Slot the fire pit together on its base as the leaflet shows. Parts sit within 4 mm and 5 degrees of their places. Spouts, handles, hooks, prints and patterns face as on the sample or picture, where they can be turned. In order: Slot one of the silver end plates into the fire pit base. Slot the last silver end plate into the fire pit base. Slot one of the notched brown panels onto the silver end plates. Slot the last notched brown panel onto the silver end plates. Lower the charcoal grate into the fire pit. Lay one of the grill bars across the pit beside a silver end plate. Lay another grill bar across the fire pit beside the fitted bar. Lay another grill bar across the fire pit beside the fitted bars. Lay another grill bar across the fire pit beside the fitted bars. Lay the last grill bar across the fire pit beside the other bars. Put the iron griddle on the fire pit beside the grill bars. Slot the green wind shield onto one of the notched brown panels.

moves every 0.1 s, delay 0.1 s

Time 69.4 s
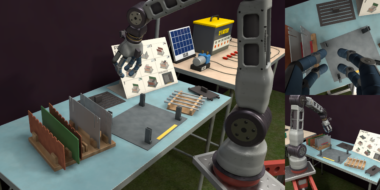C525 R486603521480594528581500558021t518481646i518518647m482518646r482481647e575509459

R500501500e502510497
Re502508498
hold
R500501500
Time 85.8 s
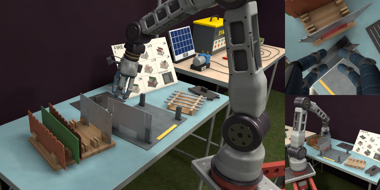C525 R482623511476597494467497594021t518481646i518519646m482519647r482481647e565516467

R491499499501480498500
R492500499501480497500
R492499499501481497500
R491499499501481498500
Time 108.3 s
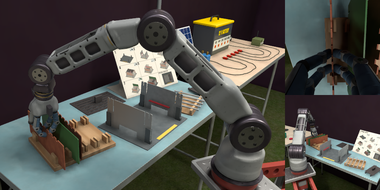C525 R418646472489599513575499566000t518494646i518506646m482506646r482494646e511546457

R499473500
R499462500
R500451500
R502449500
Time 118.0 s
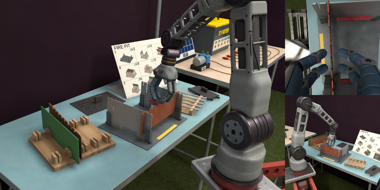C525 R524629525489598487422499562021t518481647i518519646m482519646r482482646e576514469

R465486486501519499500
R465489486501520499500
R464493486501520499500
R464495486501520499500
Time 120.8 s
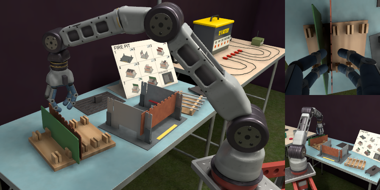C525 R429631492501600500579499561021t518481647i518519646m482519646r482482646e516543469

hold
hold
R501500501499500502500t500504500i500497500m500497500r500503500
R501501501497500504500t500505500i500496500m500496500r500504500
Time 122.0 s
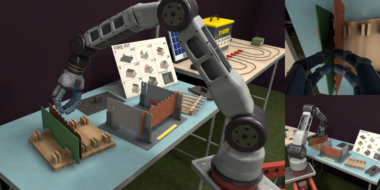C525 R431635493467591474572542555007t518488646i518511646m482511646r482488646e529534476

R502509502493500509500
R501510501495500505500
R500511500498500502500
R501512500
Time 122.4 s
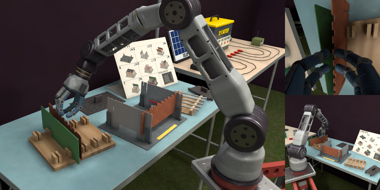C525 R431639493458585468568553551009t518487646i518513646m482513646r482487646e529535479

R502508501501500499500
R503504503503500497500
R504502503504500495500
R503502502506500493500
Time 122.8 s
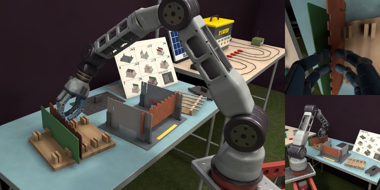C525 R432641494461587470570549553010t518487646i518513646m482513646r482487646e529535479

R501503501508500489500
R499504499510500487500
R498503498511500486500
R498503498511500487500
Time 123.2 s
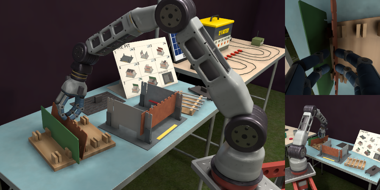C525 R433642495477595481576530558010t518487646i518513646m482513646r482486646e525537476

R498502499508500491500
R498501499505500494500
hold
hold
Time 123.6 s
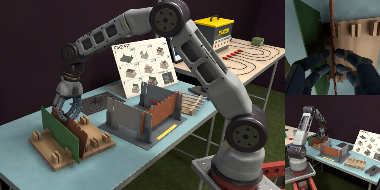C525 R432643495487599489578517560010t518487646i518513646m482514647r482486646e521540474

Rm500499500
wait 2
Rt500503500i500497500m500499500r500503500
Rt500505500i500495500m500499500r500504500
Ri500499500m500500499r500504500
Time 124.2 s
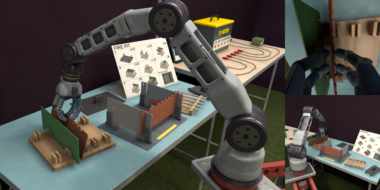C525 R432643495487598489578517560008t518489646i518513647m482514647r482488646e521540474

Rt500505500i500501500m500500499r500505500
Rt500505500m500501500r500505500
Rr500505500
Rt500502499i500493498m500495499r500504498
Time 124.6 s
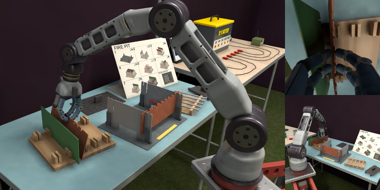C525 R432643495487598489578517560002t518495647i518514647m482515647r482493647e521540474

Rt500510494i500479491m500481492r500516491
Rt500520486i500465479m500467481r500529480
Rt500527481i500461472m500462474r500534473
Rt500526482m500464475
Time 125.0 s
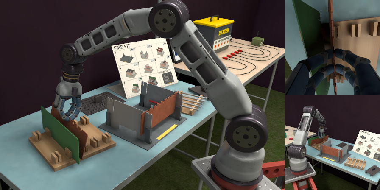C525 R432643494487598489578517560000t518497645i518509646m482511645r482498644e521540474

Rr500533475
hold
hold
R500498500
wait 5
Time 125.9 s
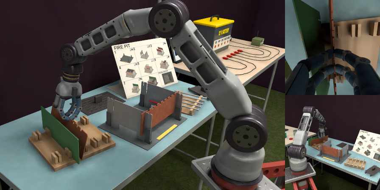C525 R432643494487599489578517560000t518497645i518509646m482510645r482498644e521540474

R500493500
R500485500
R500472500
R502463501500499500500
R506456506500495500500
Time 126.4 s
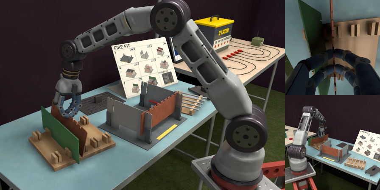C525 R432637494486599489578517560000t518497645i518509646m482510645r482498644e524537473

R512457511501490499500
R517463516501485499500
R520471519501482498500
R521475520501480498500
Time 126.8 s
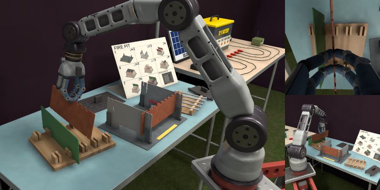C525 R438622499489599489568516571000t518497645i518509646m482510645r482498644e530533474

R521476520501480499500
R521477520501480499500
R521478520502480499500
R521480519502480499500
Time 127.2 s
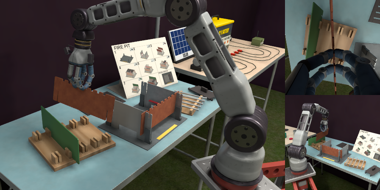C525 R446613507494599488546513588000t518497645i518509646m482510645r482498644e535530476

R522480520502481499500
R521482520501481499500
R521484520501480499500
R521486520502480499500
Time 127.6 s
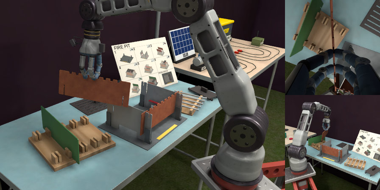C525 R455606514497599489520511597000t518497645i518509646m482510645r482498644e540528477

R521487520502481500500
R521490519502481500500
R521492519502480499500
R522494519502480499500
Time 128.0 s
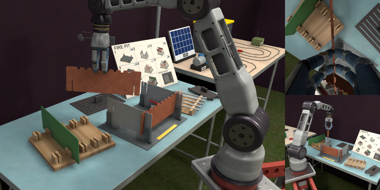C525 R464602522500600492493508599000t518497645i518509646m482510645r482498644e544526478

R522495519502481500500
R522497520502481500500
R521499520502480500500
R521501520502480500500
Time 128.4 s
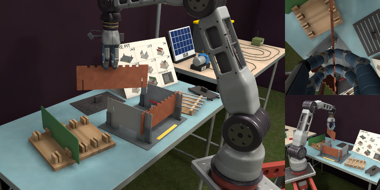C525 R473601530502600494466506594000t518497645i518509646m482510645r482498644e549524479

R521502519502480500500
R521503519502481500500
R521504520502481501500
R522503520501480501500
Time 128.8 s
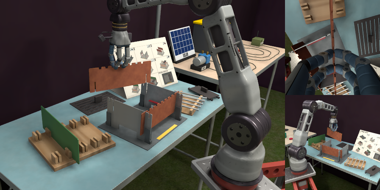C525 R482603538502600497442504581000t518497645i518509646m482510645r482498644e553523481

R522504519501480501500
R519505517501482501500
R516505514502486501500
R510506510501491500500
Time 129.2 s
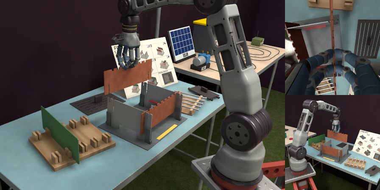C525 R490606545500600498422501563000t518497645i518509646m482510645r482498644e557522482

R506506505501495500500
hold
R501500500
hold
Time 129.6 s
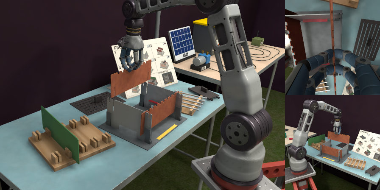C525 R492609547500600499418500558000t518497645i518509646m482510645r482498644e557522483

hold
hold
hold
hold
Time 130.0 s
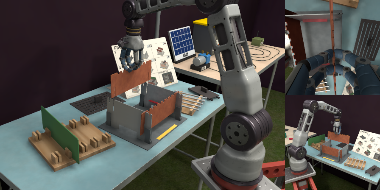C525 R492609547500600499418501558000t518497645i518509646m482510645r482498644e557522483

hold
R500498500
hold
hold
R500499500501500500500
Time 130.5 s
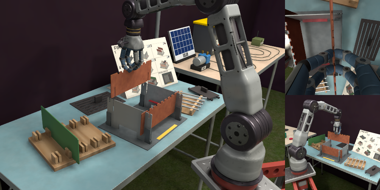C525 R492609547500600499419501558000t518497645i518509646m482510645r482498644e557522483

R501500500502500501500
R501501499502501501500
R501501499503501502500
R500501500r500532476
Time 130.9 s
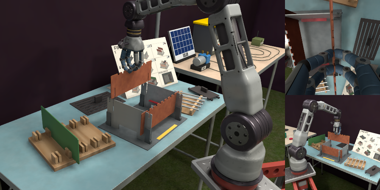C525 R492610547498600501419498559000t518497645i518509646m482510645r482498644e558521482

R500500500502501501500
hold
R500498499501500501500
hold
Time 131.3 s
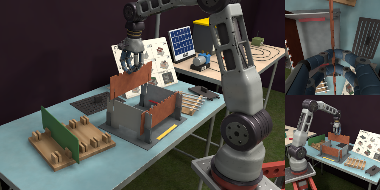C525 R492611547497600503420496559000t518497645i518509646m482510645r482498644e558521481

hold
hold
R500501500
R500504500501500500500
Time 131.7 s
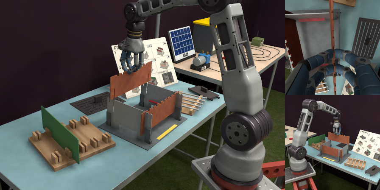C525 R492611547497600503419495559000t518497645i518509646m482510645r482498644e558521481

R500507500
R500508500
R500510500
R501511500
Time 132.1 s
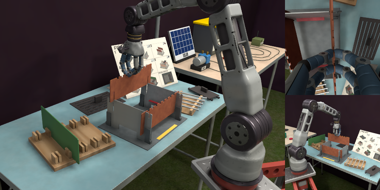C525 R492616547497600504419495559000t518497645i518509646m482510645r482498644e558521481

R501511500
R500511500
R500511500
R500511500
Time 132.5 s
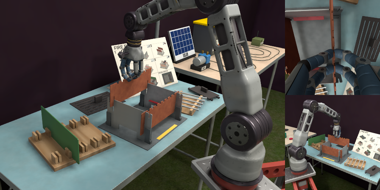C525 R492621547497600504419495559000t518497645i518509646m482510645r482498644e556522483

R500509500
R500507500
hold
hold
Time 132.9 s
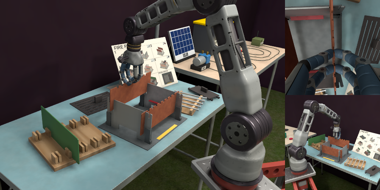C525 R492625547497600504419495559000t518497645i518509646m482510645r482498644e555523484

R500498500
hold
hold
R500502500
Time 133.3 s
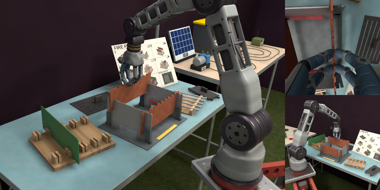C525 R492625547497600504419495559000t518497645i518509646m482510645r482498644e555523484

R500507500
R501514500
R501518500
R500521500
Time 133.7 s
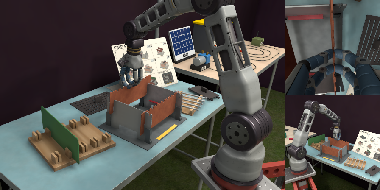C525 R492631547497600504419495559000t518497645i518509646m482510645r482498644e554524485

R500520500
R500514500
R500508500
R501503500
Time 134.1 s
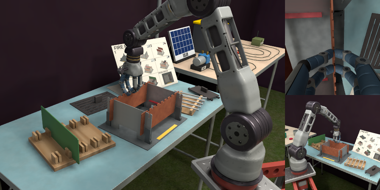C525 R492638547497600504419495559000t518497645i518509646m482510645r482498644e552526487

hold
hold
R500498500
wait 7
Rt500523484i500464475m500466478r500531478
R500500500500500500500t500511493i500481490m500483491r500516491
R501501500t500499500i500501500m500501500r500499500
Rt500499500
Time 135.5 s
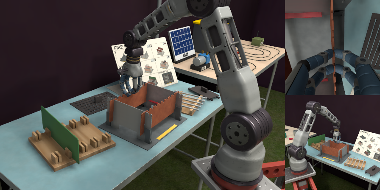C525 R492638547496600504419495559000t518496645i518510646m482511645r482497644e552525487

R501502500t500499500i500501500m500501500r500499500
hold
Rt500499500i500501500m500501500r500499500
Rt500494500i500504500m500505500r500494500
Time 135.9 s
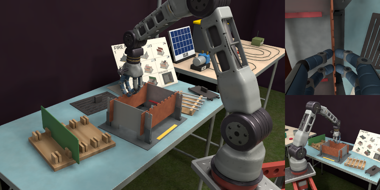C525 R493638547496600504419495559002t518494645i518512646m482513646r482495645e552526487

Rt500487501i500509500m500510500r500486501
Rt500489501m500508500r500488501
Rt500494501i500504501m500504501r500492502
Ri500500501
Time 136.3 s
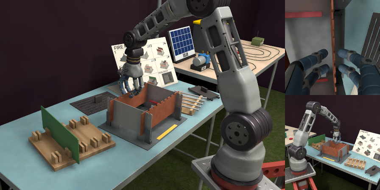C525 R493638547497600504419495559022t518482646i518520646m482521646r482483646e552526488

Rm500499501
Rm500498500
Rt500499500m500497500
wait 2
R500492500
R498484502
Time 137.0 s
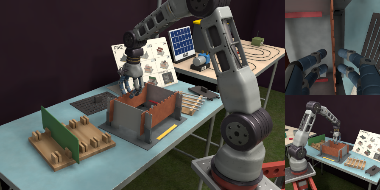C525 R493637547497600504419495559022t518481646i518519647m482518646r482482647e552525487

R491476508498501501500
R482475515495502502500
R471483525493503504500
R462495533491503505500
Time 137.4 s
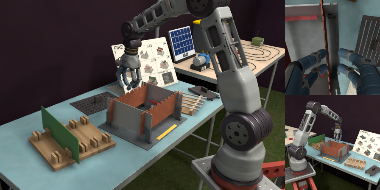C525 R486628552494600499421496561022t518481646i518519647m482518646r482482647e550528491

R457507537490503506500
R457513538490504506500
R458519537490504506500
R459524535490504506500
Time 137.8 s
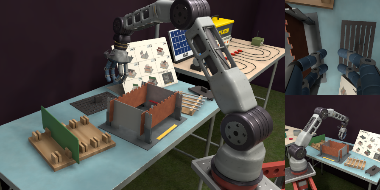C525 R469633567486598485424499566022t518481646i518519647m482518646r482482647e538545508

R462527533491503506500
R465530530493503506500
R470532526494503506500
R476532521495503505500
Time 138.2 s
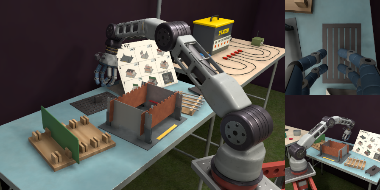C525 R455644579477594475427501569022t518481646i518519647m482518646r482482647e529570523

R486528513497502503500
R493521506
R498511501
hold
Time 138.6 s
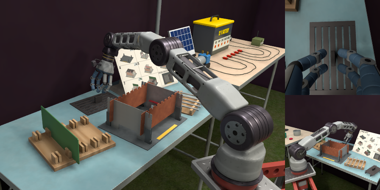C525 R451654583475593473428501570022t518481646i518519647m482518646r482482647e526582528

hold
hold
R500506501m500501500r500499500
R499513501
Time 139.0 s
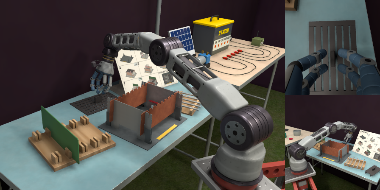C525 R451654583474593473429501570022t518481646i518519647m482518646r482482647e526582528

R499520500
R500522500
R500521500
R500516500
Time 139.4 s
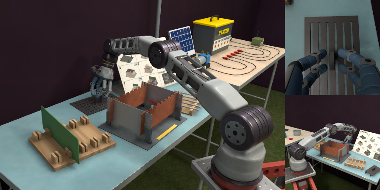C525 R451662583475593473429501570022t518481646i518519647m482519646r482481647e526585529

R500508500
hold
hold
R500500500
hold
